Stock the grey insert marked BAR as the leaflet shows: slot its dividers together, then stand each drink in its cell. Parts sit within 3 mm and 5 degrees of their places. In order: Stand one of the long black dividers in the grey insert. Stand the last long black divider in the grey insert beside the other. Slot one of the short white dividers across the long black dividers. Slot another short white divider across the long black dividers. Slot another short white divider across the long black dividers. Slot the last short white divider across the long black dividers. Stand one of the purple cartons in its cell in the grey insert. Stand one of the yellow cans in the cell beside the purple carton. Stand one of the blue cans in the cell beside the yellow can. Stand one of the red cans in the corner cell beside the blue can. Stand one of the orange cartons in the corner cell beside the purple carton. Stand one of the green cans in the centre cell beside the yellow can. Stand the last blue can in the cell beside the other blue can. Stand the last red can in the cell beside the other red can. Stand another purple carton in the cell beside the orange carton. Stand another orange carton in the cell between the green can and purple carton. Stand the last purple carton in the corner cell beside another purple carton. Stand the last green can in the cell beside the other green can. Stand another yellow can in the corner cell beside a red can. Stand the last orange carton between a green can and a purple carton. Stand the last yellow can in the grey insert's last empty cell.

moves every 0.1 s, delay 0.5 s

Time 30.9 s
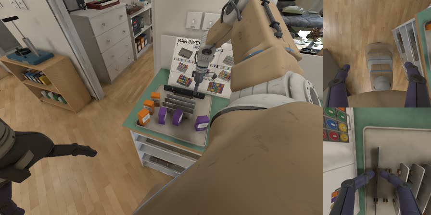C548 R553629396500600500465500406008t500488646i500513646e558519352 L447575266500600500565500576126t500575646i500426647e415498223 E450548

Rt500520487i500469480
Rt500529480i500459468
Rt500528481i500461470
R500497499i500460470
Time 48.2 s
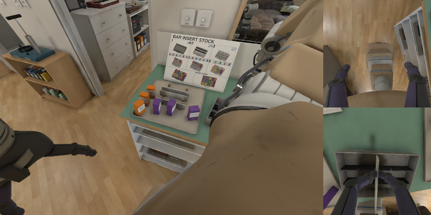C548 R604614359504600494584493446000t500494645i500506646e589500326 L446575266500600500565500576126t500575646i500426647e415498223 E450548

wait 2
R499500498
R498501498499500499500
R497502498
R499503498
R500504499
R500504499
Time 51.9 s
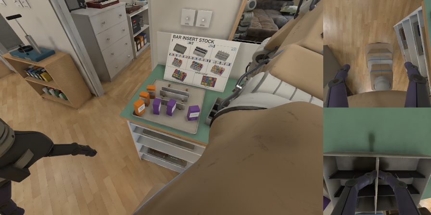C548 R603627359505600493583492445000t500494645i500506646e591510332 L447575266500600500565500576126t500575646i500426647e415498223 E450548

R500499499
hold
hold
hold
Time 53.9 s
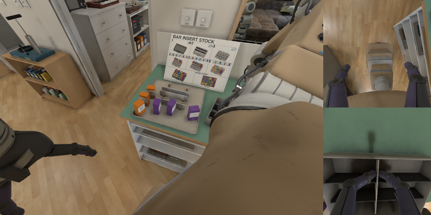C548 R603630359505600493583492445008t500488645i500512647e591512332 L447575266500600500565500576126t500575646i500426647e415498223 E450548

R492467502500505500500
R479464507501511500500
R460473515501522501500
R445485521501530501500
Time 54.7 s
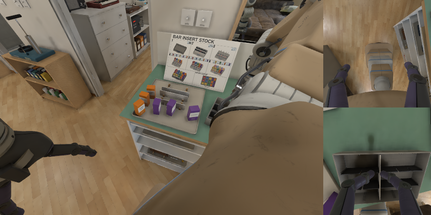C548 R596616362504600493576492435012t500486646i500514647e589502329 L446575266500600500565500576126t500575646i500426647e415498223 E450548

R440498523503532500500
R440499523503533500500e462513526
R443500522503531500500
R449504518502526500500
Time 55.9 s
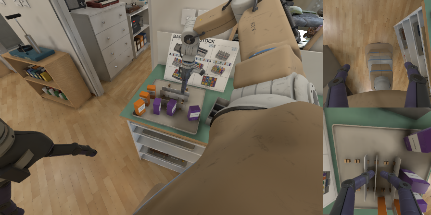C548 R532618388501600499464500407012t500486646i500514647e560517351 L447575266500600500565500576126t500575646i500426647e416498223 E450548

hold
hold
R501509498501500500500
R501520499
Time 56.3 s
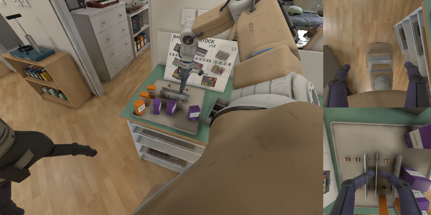C548 R531618388500600499464499407012t500486646i500514647e560517351 L447575266500600500565500576126t500575646i500426647e416498223 E450548

R501522499
R500516499
R500510498
R501505498t500505500i500495500
R501501498
Rt500505500i500495500
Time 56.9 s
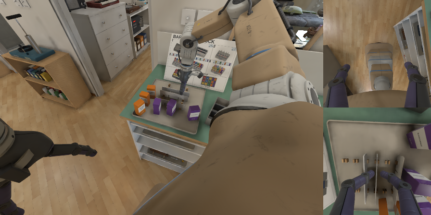C548 R532624389500600500464500407012t500486646i500514647e559520352 L447575266500600500565500576126t500575646i500426647e415498223 E450548

Rt500505500i500495500
R500498499t500505500i500495500
Rt500501499i500499499
R500497499t500511494i500482491
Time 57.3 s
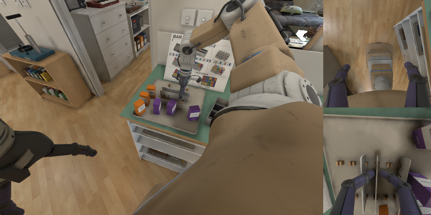C548 R532628388500600500464500407008t500488646i500513647e558522353 L447575266500600500565500576126t500575646i500426647e416498223 E450548

R500491498t500522486i500467478
R501482498500499500500t500529481i500459469
R504469497500498500500
R510458494500495500500
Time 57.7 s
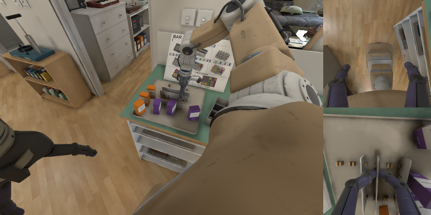C548 R532628389500600500464500407000t500493647i500509647e558522353 L447575266500600500565500576126t500575646i500426647e415498223 E450548

R525455488500489500500
R540457482499483500500
R548468477498478500500e542487476
R552477475498475500500e537485473
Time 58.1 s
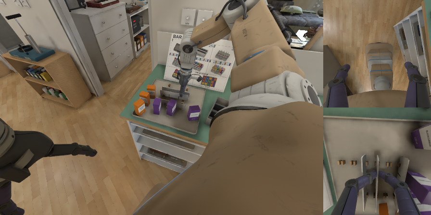C548 R532623388500600500465500406000t500494645i500507646e561518351 L447575266500600500565500576126t500575646i500426647e416498223 E450548

R556485473498475500500e531482470
R559489472497474499500
R561493471497473499500
R559497472498473499500
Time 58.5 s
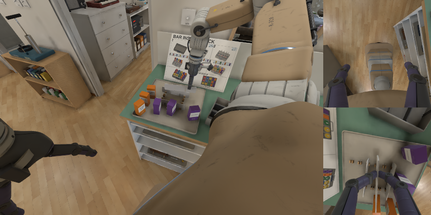C548 R544606383499600500484500401000t500494645i500507646e578511342 L447575266500600500565500576126t500575646i500426647e415498223 E450548

R560499472498472500500
R559499473498473499500
R559503473498473499500
R556508474498474499500
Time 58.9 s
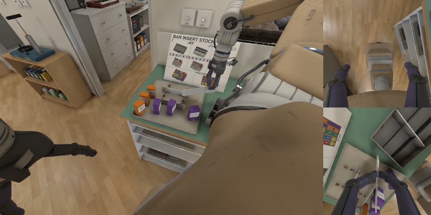C548 R568601372499600497522497403000t500494645i500507646e590503328 L447575266500600500565500576126t500575646i500426647e415498223 E450548

R551516476499476499500
R542522480500481499500
R528522487500487499500
R513517493500493499500
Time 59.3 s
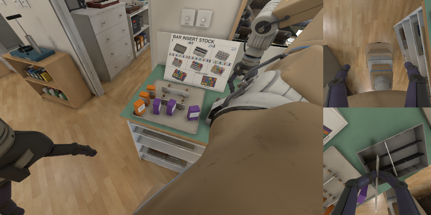C548 R594601361501600494559495420000t500495645i500507646e594497317 L447575266500600500565500576126t500575646i500426647e415498223 E450548

R503509497
R500502498500500499500
hold
R500498498
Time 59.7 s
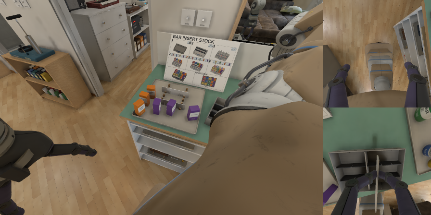C548 R614609352503600493582493442000t500495645i500507646e598501316 L446575266500600500565500576126t500575646i500426647e415498223 E450548

hold
hold
hold
hold
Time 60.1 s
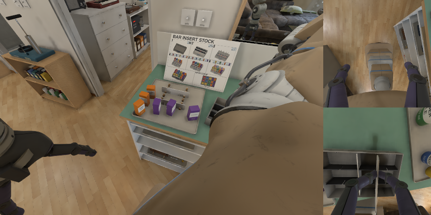C548 R616613351504600493584493446000t500495645i500507646e598502317 L446575266500600500565500576126t500575646i500426647e415498223 E450548

hold
R500500499
R500502500499500502500
R500503500498500503500
R500504500498501503500
R500504500498501502500
R500504499499500501500
R500504499
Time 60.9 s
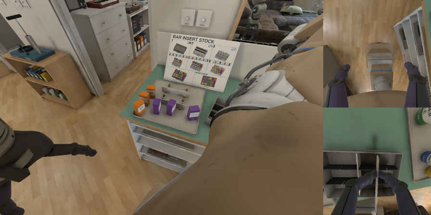C548 R616614351504600493583493445000t500495645i500507646e598503318 L446575266500600500565500576126t500575646i500426647e415498223 E450548

R500504499
R500504498
R500504498
R500504499
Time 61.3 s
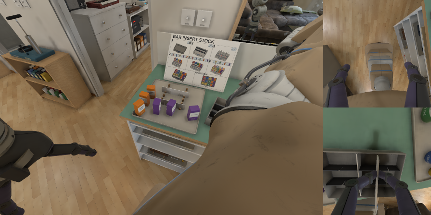C548 R616616351500599489583494445000t500495645i500507646e599506320 L446575266500600500565500576126t500575646i500426647e415498223 E450548

R500503499
R500503499
R500502499
R500501499
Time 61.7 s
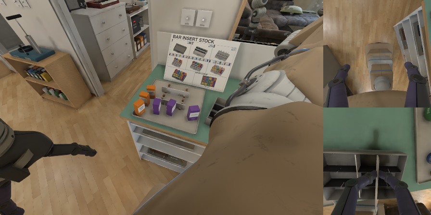C548 R616619351500599489583494445000t500495645i500507646e599508321 L446575266500600500565500576126t500575646i500426647e415498223 E450548

R500501498
R500502498
R500502499
R500501499
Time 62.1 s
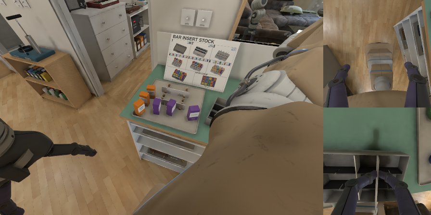C548 R616621351500599489583494445000t500495645i500507646e599509321 L446575266500600500565500576126t500575646i500426647e415498223 E450548

R500501499
R500501499
R500500499
hold
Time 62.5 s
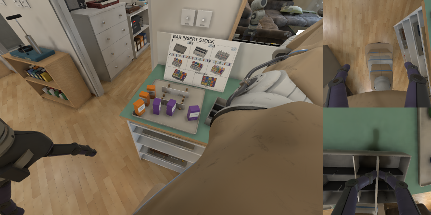C548 R616622351500599489583494445000t500495645i500507646e599510322 L446575266500600500565500576126t500575646i500426647e415498223 E450548

hold
R500503498
R500508498
R500511499
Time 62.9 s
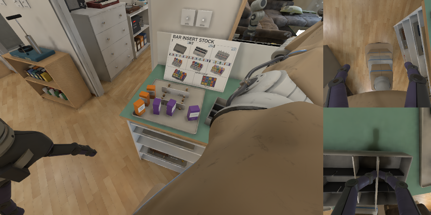C548 R616623351500599489583494445000t500495645i500507646e600511322 L446575266500600500565500576126t500575646i500426647e415498223 E450548

R500511499
R500508499
R500505499
hold
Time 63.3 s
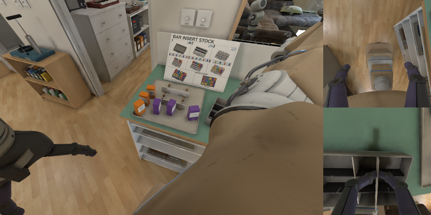C548 R616625351500599489583494445000t500495645i500507646e600512323 L446575266500600500565500576126t500575646i500426647e415498223 E450548

R500500499
hold
hold
R500499499
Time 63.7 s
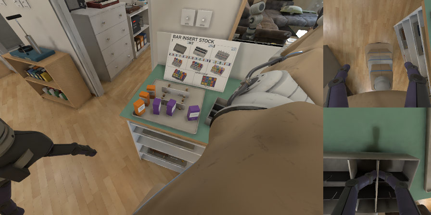C548 R616629351500599489583494445000t500495645i500507646e600515324 L446575266500600500565500576126t500575646i500426647e415498223 E450548

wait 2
Rt500526483i500460469
Rt500517491i500473484
Rt500503499i500495498
Rt500498500i500501500
Rt500496500i500503500
Rt500496500i500504500
Rt500497500
hold
Rt500498500
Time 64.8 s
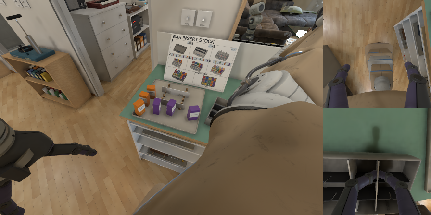C548 R616629351500599490583494445000t500494645i500508646e600515325 L447575267500600500565500576126t500575646i500426647e415498223 E450548

R500495498t500497500i500501500
R500488498
R500478499t500498501
R497463501500501500500
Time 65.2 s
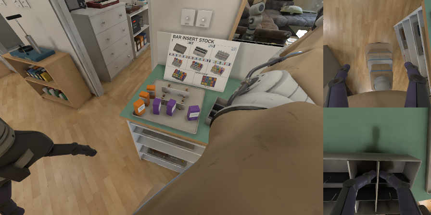C548 R616630351500599489583494445007t500489645i500512646e600515324 L446575266500600500565500576126t500575646i500426647e415498223 E450548

R491453506500505501500
R477451517500512501500
R464458527500519501500
R455468533500524502500i500501500
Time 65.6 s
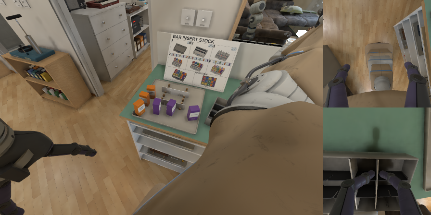C548 R616625351500599490583494445010t500486645i500513646e599512323 L446575266500600500565500576126t500575646i500426647e415498223 E450548

R448476537500527503500
R444485538500528503500
R441492536500528502500
R440497533500528502500
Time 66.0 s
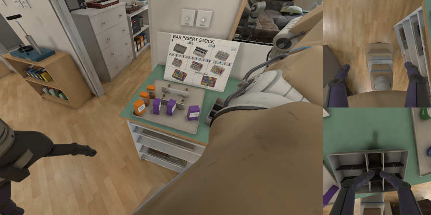C548 R607606359498600490573495432011t500486646i500513646e595501320 L446575266500600500565500576126t500575646i500426647e415498223 E450548

R438499531501529502500
R439501528502528502500
R438506526502528502500
R440513523502527502500
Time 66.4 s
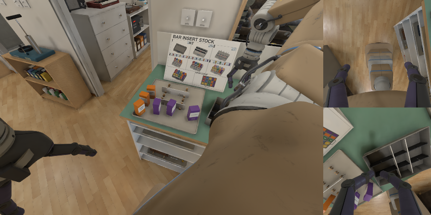C548 R583599375492599493541496409012t500486646i500514646e590503328 L447575266500600500565500576126t500575646i500426647e415498223 E450548

R445520520502525502500
R454528516502522502500
R466531511502516502500
R480526506502509501500
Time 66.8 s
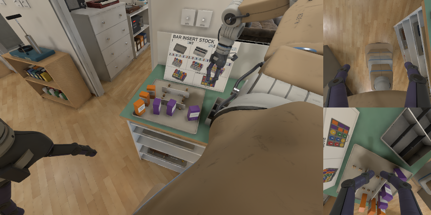C548 R557601388488599498499498400012t500486646i500514646e582511340 L447575266500600500565500576126t500575646i500426647e415498223 E450548

R492516501502503501500
R498506499
hold
R499498499
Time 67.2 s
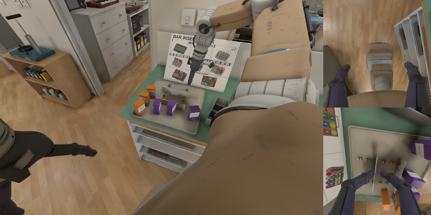C548 R537613396488599503467499406012t500486646i500514646e569518348 L447575266500600500565500576126t500575646i500426647e415498223 E450548

hold
hold
hold
R501498498
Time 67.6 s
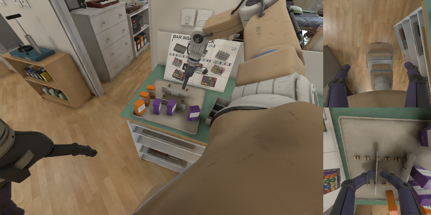C548 R535618397487599505464500407012t500486646i500514646e568520350 L447575266500600500565500576126t500575646i500426647e415498223 E450548

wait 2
R500509499
R500520499
R500522499
R500516499
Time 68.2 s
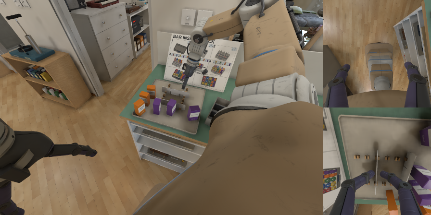C548 R535618397487599505465500406012t500486646i500514646e568520350 L447575266500600500565500576126t500575646i500426647e415498223 E450548

R500510498
R500505498t500505500i500496500
R501501498
Rt500505500i500496500
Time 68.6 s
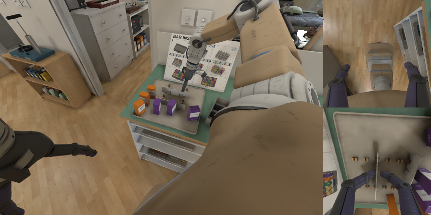C548 R535625397487599504465500406012t500486646i500514646e566524351 L447575266500600500565500576126t500575646i500426647e415498223 E450548

Rt500505500i500496500
Rt500505500i500496500
Ri500495500
Rt500510494i500484492
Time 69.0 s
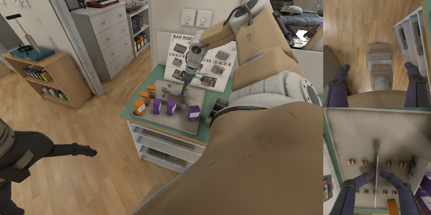C548 R535629397487599505465500406006t500489646i500512646e565526352 L447575266500600500565500576126t500575646i500426647e415498223 E450548

Rt500521487i500469480
Rt500529479i500459468
Rt500528481i500461470
R500497498t500528481i500460470
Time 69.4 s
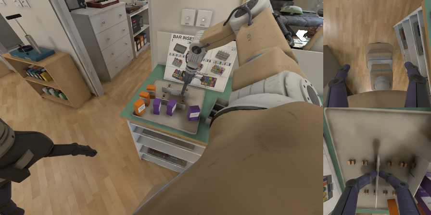C548 R535629397487599505465500406000t500493647i500510647e565526352 L447575266500600500565500576126t500575646i500426647e415498223 E450548

R500491498
R501482498
R504469497500499500500
R508459494500497500500
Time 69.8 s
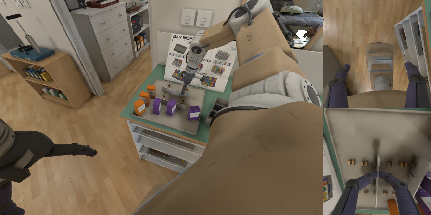C548 R535629397487599505465500406000t500495645i500508646e565526352 L447575266500600500565500576126t500575646i500426647e415498223 E450548

R521457487500492500500
R533461480499487500500e535493482
R539468476498483500500e535496480
R541477474498482500500e527488479
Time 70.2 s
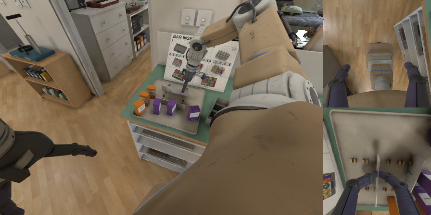C548 R535622397487599505465500406000t500495645i500508646e568522350 L447575266500600500565500576126t500575646i500426647e415498223 E450548

R545483472498481500500e521477476
R551488469498479499500
R555491467498477499500
R556495467498476500500
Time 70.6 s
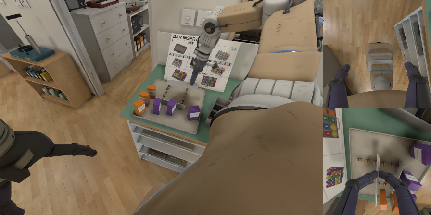C548 R547606390485599503482500402000t500495645i500508646e582518342 L447575266500600500565500576126t500575646i500426647e415498223 E450548

R555498468498476500500
R556498468498476500500
R555498468499477499500
R555499468499477499500
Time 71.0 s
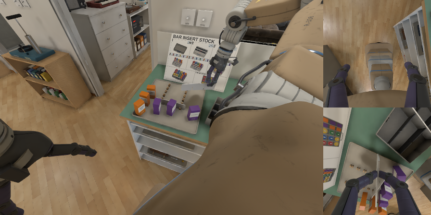C548 R568601378485599496514498401000t500495645i500508646e592508330 L447575266500600500565500576126t500575646i500426647e415498223 E450548

R554501467498476499500
R554505468498476499500
R551512470499478499500
R544520474499481499500
